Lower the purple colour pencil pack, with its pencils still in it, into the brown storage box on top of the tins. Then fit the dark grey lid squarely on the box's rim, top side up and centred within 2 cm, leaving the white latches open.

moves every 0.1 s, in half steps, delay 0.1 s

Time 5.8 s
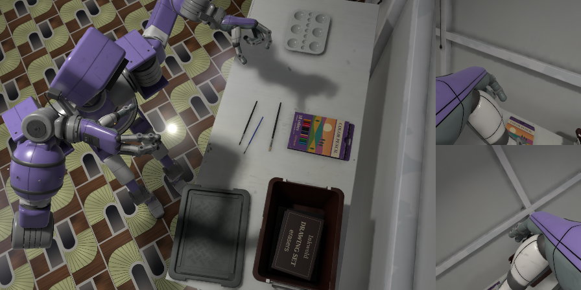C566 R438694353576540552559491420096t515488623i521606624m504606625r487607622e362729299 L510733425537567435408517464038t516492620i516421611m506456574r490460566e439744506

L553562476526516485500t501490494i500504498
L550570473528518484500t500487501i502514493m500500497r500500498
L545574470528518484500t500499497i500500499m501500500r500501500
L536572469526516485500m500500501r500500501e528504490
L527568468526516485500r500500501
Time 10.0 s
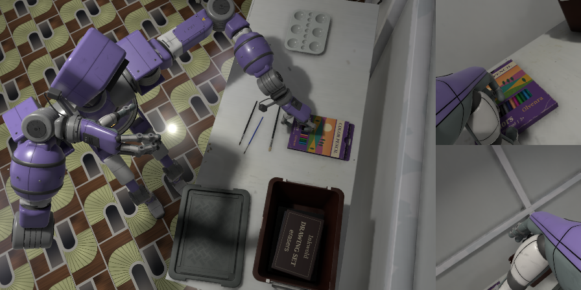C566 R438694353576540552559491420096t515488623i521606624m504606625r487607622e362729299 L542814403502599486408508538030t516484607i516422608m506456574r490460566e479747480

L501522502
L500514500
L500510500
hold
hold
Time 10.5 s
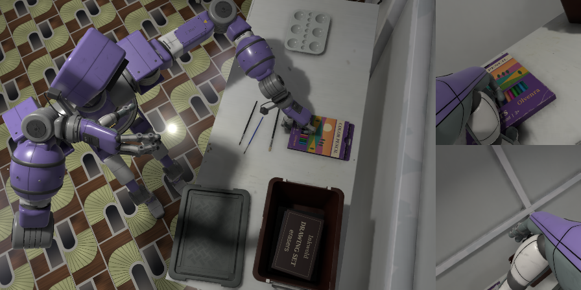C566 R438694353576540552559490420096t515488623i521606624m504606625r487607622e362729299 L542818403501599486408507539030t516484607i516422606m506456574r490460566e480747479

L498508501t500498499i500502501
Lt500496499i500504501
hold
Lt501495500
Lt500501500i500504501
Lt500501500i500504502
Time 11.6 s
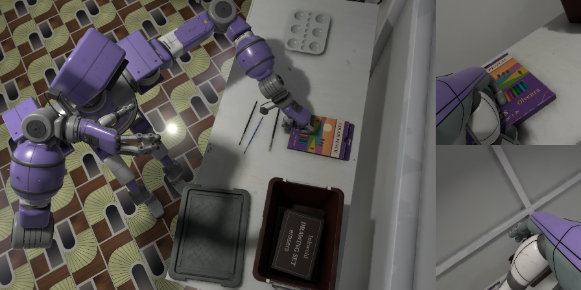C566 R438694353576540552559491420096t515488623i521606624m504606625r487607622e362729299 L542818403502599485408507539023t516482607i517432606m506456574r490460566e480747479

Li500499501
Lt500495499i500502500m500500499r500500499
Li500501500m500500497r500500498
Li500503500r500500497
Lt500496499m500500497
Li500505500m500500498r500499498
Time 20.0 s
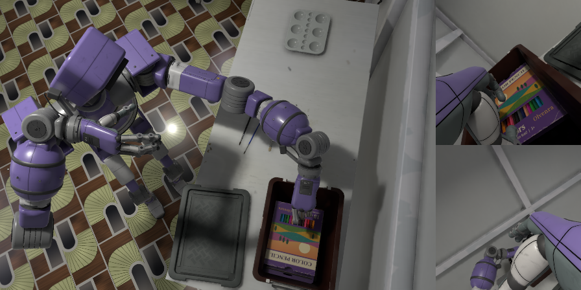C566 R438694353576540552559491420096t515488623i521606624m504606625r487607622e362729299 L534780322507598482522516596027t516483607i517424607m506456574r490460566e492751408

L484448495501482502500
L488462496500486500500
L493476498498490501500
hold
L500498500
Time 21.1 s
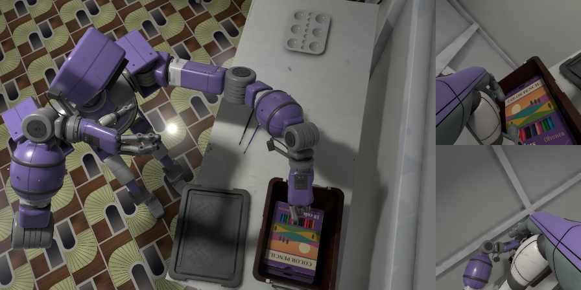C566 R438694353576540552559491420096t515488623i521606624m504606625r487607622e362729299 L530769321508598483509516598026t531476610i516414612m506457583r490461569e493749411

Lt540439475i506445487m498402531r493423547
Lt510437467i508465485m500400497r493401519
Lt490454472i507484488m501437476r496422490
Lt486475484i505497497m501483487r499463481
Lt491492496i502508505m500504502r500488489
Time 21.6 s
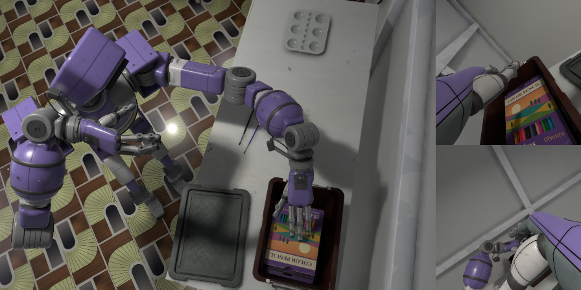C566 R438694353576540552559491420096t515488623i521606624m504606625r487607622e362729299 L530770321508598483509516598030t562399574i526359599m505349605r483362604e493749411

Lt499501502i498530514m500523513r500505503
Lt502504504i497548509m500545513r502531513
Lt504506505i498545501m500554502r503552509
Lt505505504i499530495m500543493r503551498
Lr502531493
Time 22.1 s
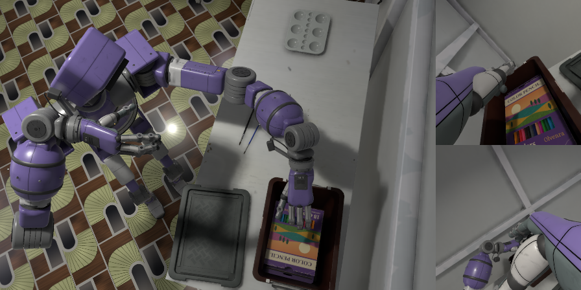C566 R438694353576540552559491420096t515488623i521606624m504606625r487607622e362729299 L530770321508598483509516598000t563403579i524413608m505409615r486408612e493749411

Lt502501501i499507497
Lr500505498
Li500502498
Re469480496 Lt500501500
Re437462496 Lt501501500
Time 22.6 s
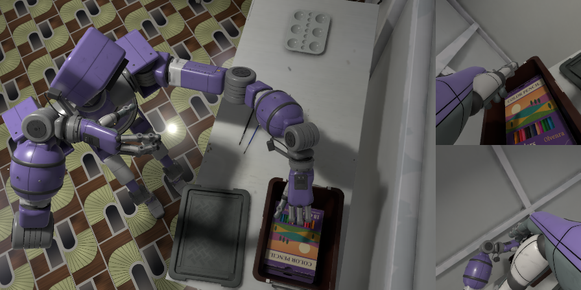C566 R438694353576540552559491420096t515488623i521606624m504606625r487607622e359727299 L530770321508598483509516598000t565404580i523420605m505416611r486422606e493749411

R498500501e433454502 Lt500501500
Re432454506
Re437452513 Lt499500500
Re438454517
Re439454521
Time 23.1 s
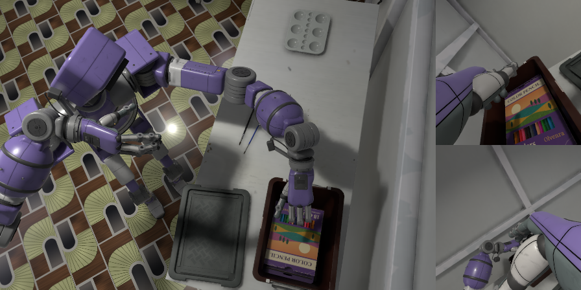C566 R438694353576540552559490420096t515488623i521606624m504606625r487607622e342715301 L530770321508598483509516598000t564405580i523420605m505416611r486422606e493749411

Re447456524
R500500500t500501501i500499501m500498500r500498500e452458527
R501508496498498501500t500507501i500493501m500493500r500493500e465478516 L496502499499496498500
R497518491494498500500t500511501i500488501m500488500r500488500e482502502 L491500499499492498500
R497534484489496499500t500514501i500486501m500488500r500488500e486522490 L485502499497488499500
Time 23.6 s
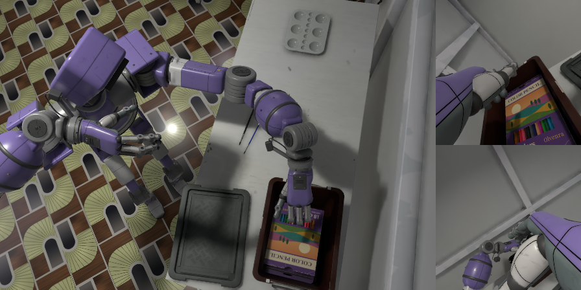C566 R438696352575541552560489421090t515494624i521598625m504600625r488600622e331708305 L529769321509598483506517598000t564405580i523420605m505416611r486422606e494749412

R499548477485492499500t500513500i500488500m500488500r500488500e482534485 L478504499496482499500
R498564469478490497500t500512500i500489500m500488500r500488500 L470504498493474498500
R493576462475488496500t500513500i500489500m500488500r500488500 L463504498492470496500
R494586458473486496500t500514500i500489500m500488500r500488500 L457506498492466496500
R494590458472486497500t500512500i500488500m500488500r500488500 L456506496491466499500
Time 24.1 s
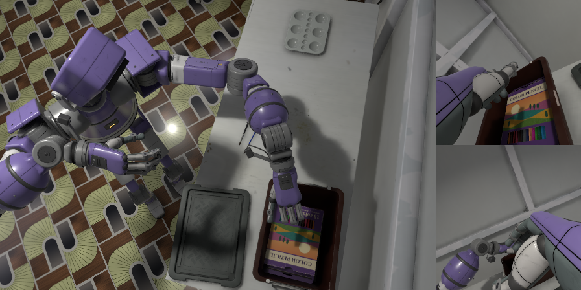C566 R437714343571549550567472431052t515514624i521580626m504581625r488581622e324722301 L521771320517597480483522596000t564405580i523420605m505416611r486422606e495753422

R494592458470486498500t500510500i500493500m500489500r500489500e462554494 L457508498491466499500
R494592458470486498500t500502500i500494500m500495500r500495500e461548498 L457508498491464499500
R494590458472486497500t500502500m500496500r500497500 L457506498491464499500
R493590456472486499500t500501500i500497500m500499500r500499500 L458508495491466499500
R495592455472486499500t501513497i500492498m500495499 L458508495490466497500
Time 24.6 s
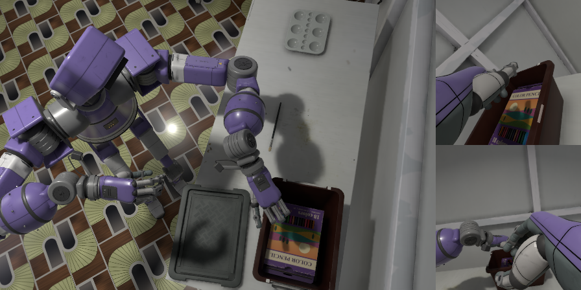C566 R435740331566561544574454452034t515522624i521571626m504571625r488571622e314736300 L510773320525594479453531583000t564405580i523420605m505416611r486422606e495755423

R494590458472486497500t500502500i500499500m500499500 L458508495490464497500e496508470
R494590458471488495500 L458510495492464496500e495506460
R494590458470488498500e491504503 L458510495492464496500
R495590460470486498500e503476501 L458512495491464499500
R494590458470486498500e514468497 L458516495491466499500
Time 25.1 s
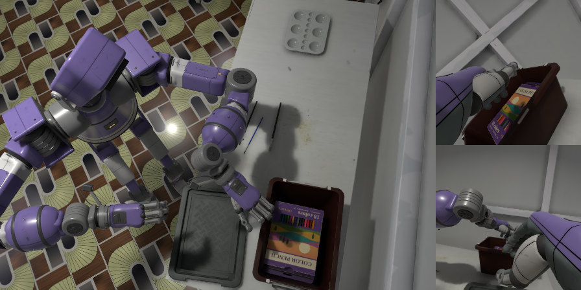C566 R433765320564569534577441476030t515524624i521569626m504569625r488571622e311739301 L499775319535592481430539560000t564405580i523420605m505416611r486422606e493758411

R494594458472486497500 L458518495492466496500
R495592460474486498500 L458518495492464496500
R499592466477488499500 L458520495493466498500
R501590472478492499500 L458522495493466498500e473492439
R504580480485494499500 L466528494495470497500e483446449
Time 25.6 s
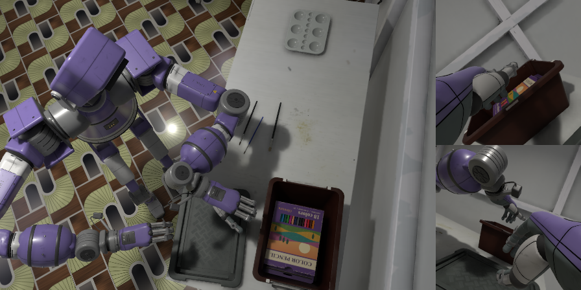C566 R432791309562575524577436500030t515524624i521569626m504570625r488571622e317741298 L487780318542590486416545530000t564405580i523420605m505416611r486422606e486761395

R506566485491496499500 L479536494495474497500e485424456
R506548492496498499500 L497552497495480497500e488458472
R506530498498500501500 L509566497497486499500e491510486
R504516501 L522582497e495536497
R502504499 L530588496499498503500
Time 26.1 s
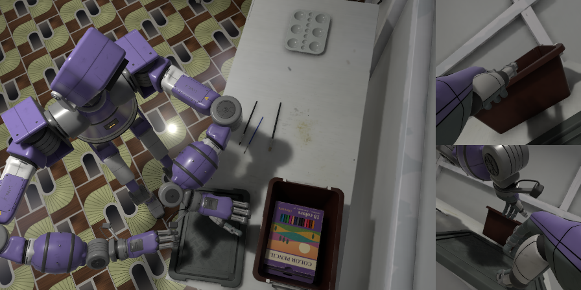C566 R434802307562576522577436505030t515524624i521569626m504570625r488571622e322747297 L487796317546588491413547515000t564405580i523420605m505416611r486422606e483755388

L530584496
L526568495500500500500
L518548498
L510532499
L506516500
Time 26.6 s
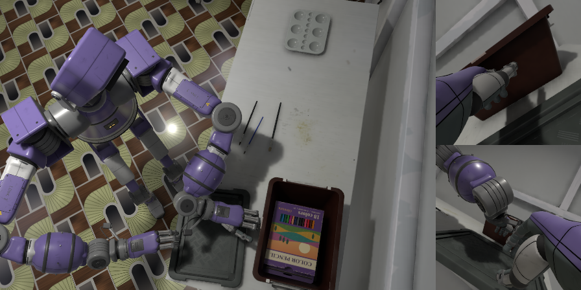C566 R434802307562576522577436505030t515524624i521569626m504570625r488571622e322747297 L494813316546588491413547514000t564405580i523420605m505416611r486422606e482764390

L502506499
hold
L500500500
hold
R500504500 L500504500e499494498
R500510500 L498510501
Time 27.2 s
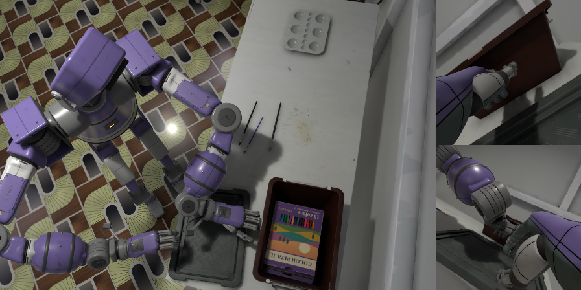C566 R434803307562576522577436505030t515524624i521569626m504570625r488571622e322747297 L494813316546588491413547514000t564405580i523420605m505416611r486422606e482764390

R499520498 L496518499
R501528497 L496528499
R501532497 L493532498
R503530497 L493530498
R506522498 L489522499
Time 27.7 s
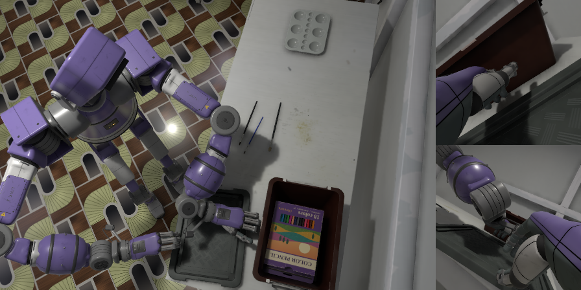C566 R434809306562576522577436505030t515524624i521569626m504570625r488571622e324752296 L493820316546588491413547514000t564405580i523420605m505416611r486422606e480768389

R510516499 L488514502
R514508497 L486508503
R514502497 L486504503
R512500498 L487502500
R510502499 L489502499500500500500
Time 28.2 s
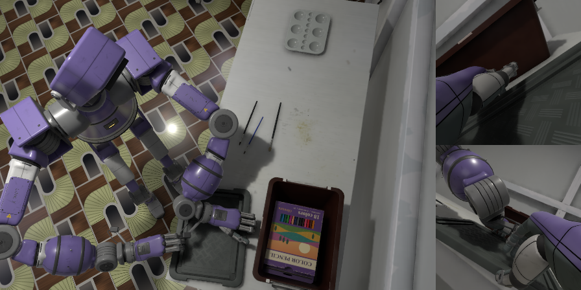C566 R436812306562576522577436505032t516522625i521569626m504570625r488571622e327753296 L490823316546588491413547514000t564405580i523418605m505415611r486420606e479770388

L491502499i500503499r501502499
Rt499504500 Lm500502500r501503499
Li500505499r501504499
Rt498505500 Li500505498r501504498
Li500506498r501505498
R505500503t498506499 L490498497
R505496503t498507499 L490494497i500506498m500502501r500505498
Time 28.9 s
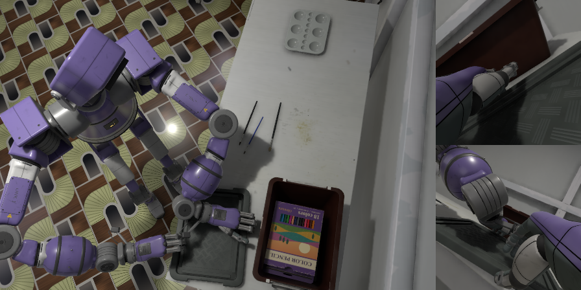C566 R437811306561576521577437505034t516521625i521569626m504570625r488571622e327753296 L490822316546588491413547513000t564405580i523417605m505416611r487420606e479770388

R504488501 L489488498r500506498
R503482501t499509499 L489480498i500507498
R501476502t500511499 L490474497m500499500e502482493
R503474503t501513498 L490474497
R503478503t502515498 L490478497
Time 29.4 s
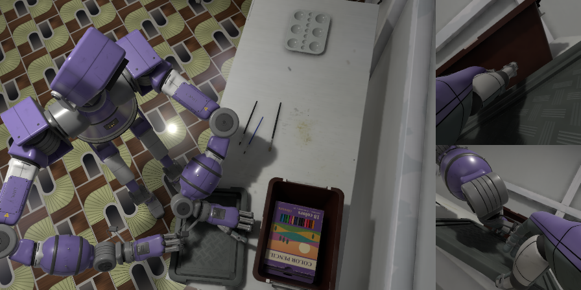C566 R436807305561576521577437504037t512517625i521569626m504570625r488571622e325750296 L489818316546588491413547513000t564405580i523420605m505416612r487423605e480767388

R503484503t503516498 L490486497
R505490503t503517497 Lr501503499
Rt504518497
Rt504518497 Lr501503500
Rt504518497
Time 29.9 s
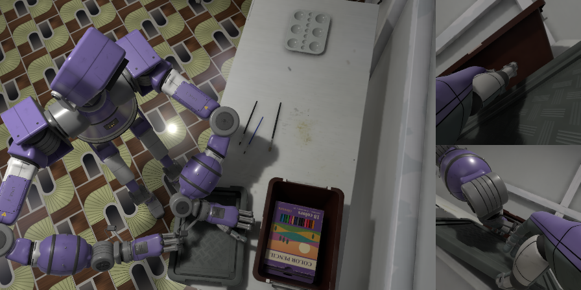C566 R436805305561576521578437504035t514520625i521569626m504570625r488571622e325749296 L489816316546588491413547513000t564405580i523420605m505416612r487422606e480766388

Rt503519496 Lr500503499
Rt503519496 Lr500503499
Rt503519496
hold
R506492504t503518496 L490494497
R506486504501498497500t503518496 L489486498
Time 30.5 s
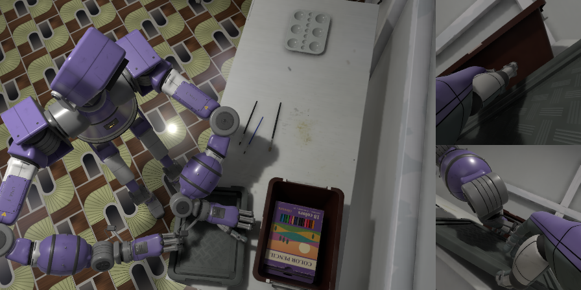C566 R436805305561576521578437504032t515523624i521569626m504570625r488571622e324748296 L489816317546588491412547513000t564405580i523419605m505416612r487422606e480766388

R506474504 L489474498
R506460504 L488462496r501503498
R505444503 L488446496
R505430503 L488432496e504462494
R508420504t501517497 L490420497i499507497e507452496
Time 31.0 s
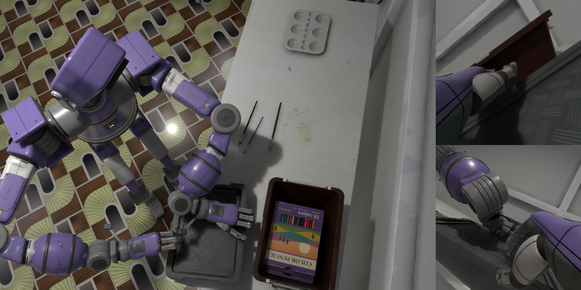C566 R436796305561576522577437505031t516524624i521569626m504570625r488571622e322741297 L489806317546589491412546513000t564405580i523419605m505416612r487421606e482760389

R510414505 L492414496e505454496
R518418504 L501420496e506458500
R533428504499500498500 L515430493i500507497
R549446502499502498500 L531446492501504497500r500504498
R566458501 L549458488499506498500
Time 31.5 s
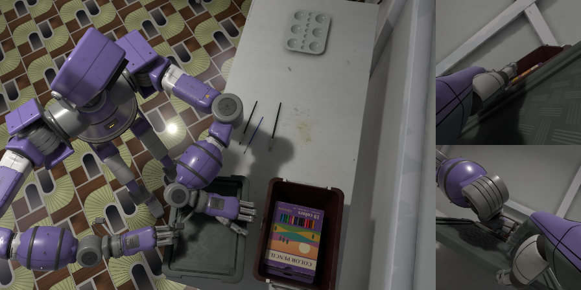C566 R440776305561576521577437504031t515524625i521569626m504570625r488571622e325727298 L493787316545589491412546513000t564405580i522419605m505416612r487421606e485750391

R579474503501504497500t502517496 L561474488499508498500i501508497
R592486503501506497500 L575486485501508497500
R600494502499506498500 L583494483501508497500r501505499e509490520
R602498501499504498500 L585496482499508498500e508490518
R602496501501504496500 L585496484499508496500e507494515
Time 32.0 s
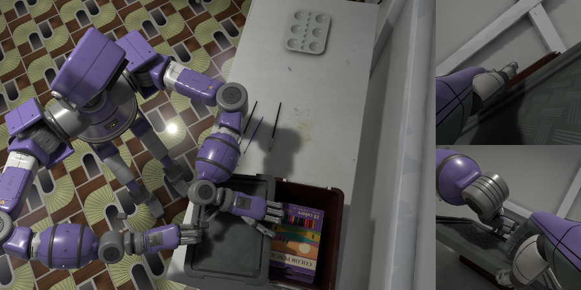C566 R461771305561577519578438501031t515524625i521569626m504570625r488571622e345728297 L515782313544589489413546517000t564405580i523419605m505416612r487421605e488747397

R600498502501506496500 L583500484499508496500
R604496501501506496500 L585494482499510496500
R604498501501506497500 L585496484499510496500
R598500503499506498500 L579500484499508496500i500508498
R591502501499506496500t503517496 L572502482499506496500
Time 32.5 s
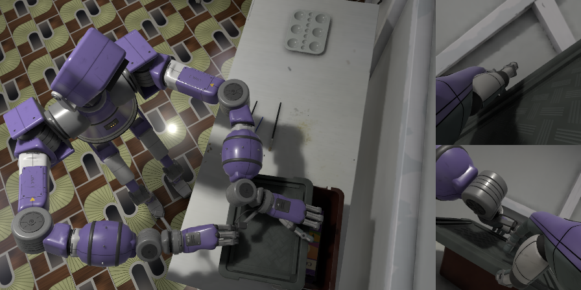C566 R486772304562577516578437497030t515524624i521569626m504570625r488571622e370730301 L541782310544589487414546522000t564405580i523419605m505416612r487422606e488748397

R578506499 L559506482499506496500
R568512496 L549510481499506496500
R556514498501502497500t502516496 L536516481r500503499
R542518499 L522518484i500508497
R529520499e534522520 L510520486
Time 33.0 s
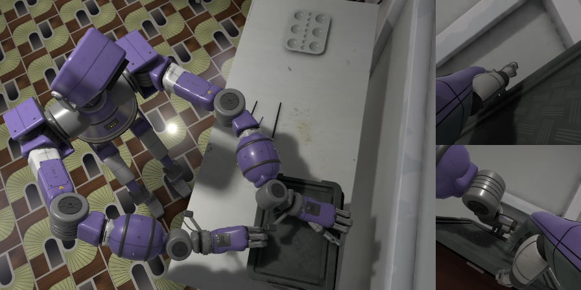C566 R503775302563577515578437495031t515524624i521569626m504570625r488571622e386733310 L557786308543589486414546524000t564405580i523419605m505416612r487422606e484751390

R521520499e522520516 L500518487
R513516502e517520507 L494518489r501503499
R510516503 L490516491
R508512504 L490512491
R510508503 L490508491
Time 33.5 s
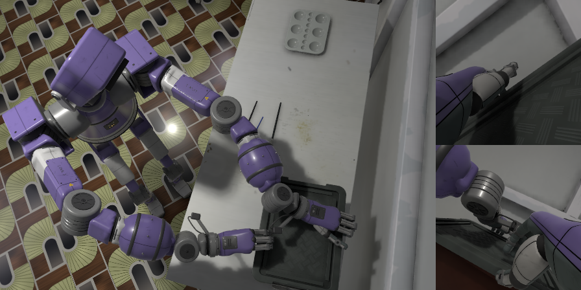C566 R505780302563577514578437495031t515524624i521569626m504570625r488571622e389737311 L559791307544589485415546524000t564405580i523419605m505416612r487422606e482754387

R510504503
hold
Rt501517496
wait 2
R506500504t500512497i500505500m500505500r500505500 L493502492499502496500r500503499
R504498505t500505498i500511500m500511500r500510500 L497502491498502494500i499508497
R498498507t500496499i500516500m500516500r500514500 L502500489498502488500
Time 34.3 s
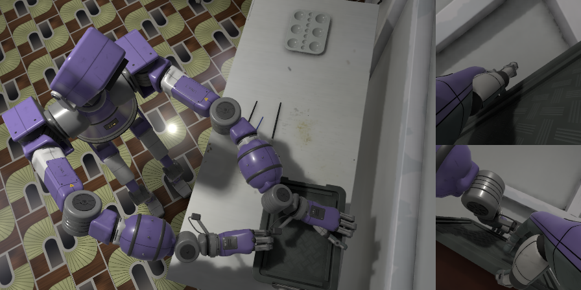C566 R505781302563576514578437495033t515524624i521572626m504572625r488573622e388737311 L560792307545588485415547524000t564405580i523420605m505416612r487422605e482754387

R492496507499500498500t501487501i500518500m500518500r500516500 L507498489497502484500
R481490506t501480501i500517500m500517500r500517500 L510492492497502484500r500499500
R473484509t500479501i500514499m501515500 L511482494497500486500i500501499r500498501
R461476511t500485500m501513499 L508468497498498488500i501495502r500497501
R453472510i500502499m501506499 L501452502i501493503e510474511
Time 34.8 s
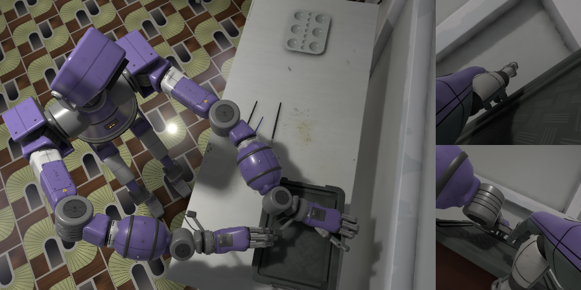C566 R500778304564576514577436495078t515503625i521596625m504596626r488596622e380737305 L562789305554582482421557523000t564405580i522427602m505416612r487423605e481754386

R444466508i500499500m500499500 L488444515501500502500e527460535
R435464507 L472440530504500511500
R429460501 L455440543506500519500
R427462497m500498500 L443444551506500523500i500499500
R427462495 L439444557506500523500
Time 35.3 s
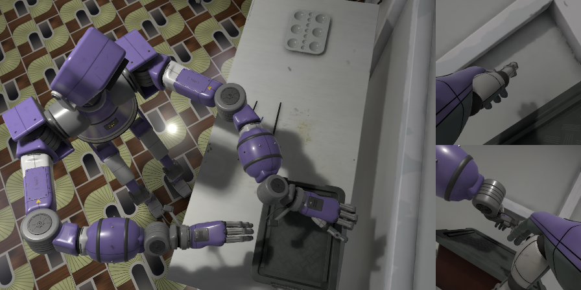C566 R483768305564576514577436495084t515498625i521596625m504597625r488596622e360733298 L555774312547587484417550524000t564405580i523420605m505416612r487422606e490744400

R432466498 L442450553508502523500
R449474498 L457462540506502519500
R468484498 L473478526504500513500e505478520
R487494498 L489490512
hold
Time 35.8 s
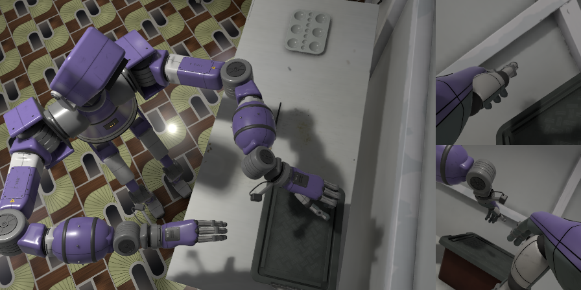C566 R469761304564576514577436495083t515498625i521596625m504596625r488596622e347726297 L543764323533594488410535527000t564405580i523419605m505416612r487422606e493737410

hold
hold
hold
R500500500
hold
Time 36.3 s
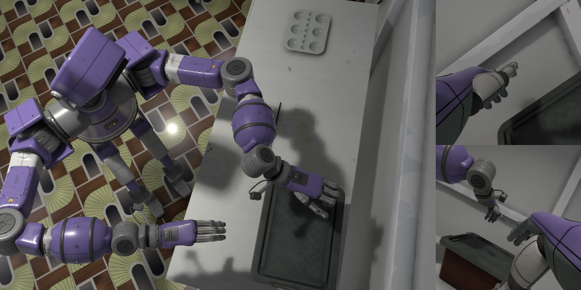C566 R469761304564576514577436495083t515498625i521596625m504596625r488596622e348726297 L543764323533594488410535527000t564405580i523419605m505416612r487422606e493737410

hold
hold
hold
hold
hold
